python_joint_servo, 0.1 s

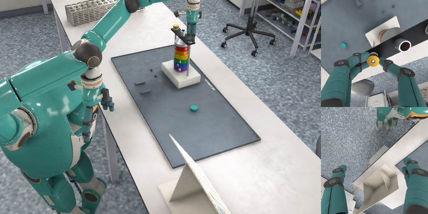R joints -12 146 62 97 -36 100 141, 320 -191 367, 0 0 -100, 1 100 0, 126, tips 0 -75 146, 12 74 147, -12 74 147. L joints 133 97 -109 69 -72 106 101, 415 559 278, 0 0 -100, -25 97 0, 17, tips 0 17 144, 12 -18 146, -12 -17 145. Torso joints 472. Base. Camera 750 -881 1108, -24 72 -65, 95 32 1
right.servo_j([-0.211, 2.544, 1.090, 1.695, -0.625, 1.741, 2.464])
right.gripper.move(0.126)
right.move_thumb(0.000, -0.075, 0.146)
right.move_index(0.012, 0.074, 0.147)
right.move_middle(-0.012, 0.074, 0.147)
left.servo_j([2.322, 1.684, -1.906, 1.210, -1.253, 1.842, 1.763])
left.gripper.move(0.017)
left.move_thumb(0.000, 0.017, 0.144)
left.move_index(0.012, -0.018, 0.146)
left.move_middle(-0.012, -0.017, 0.145)
torso.move(0.472)
base.move(0.000, 0.000, 0.000)

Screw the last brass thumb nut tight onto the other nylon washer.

right.servo_j([-0.213, 2.545, 1.089, 1.695, -0.625, 1.740, 2.464])
left.servo_j([2.280, 1.684, -1.852, 1.201, -1.264, 1.853, 1.254])
left.gripper.move(0.002)
left.move_thumb(0.000, -0.005, 0.134)
left.move_index(0.012, 0.001, 0.139)
left.move_middle(-0.012, -0.001, 0.139)
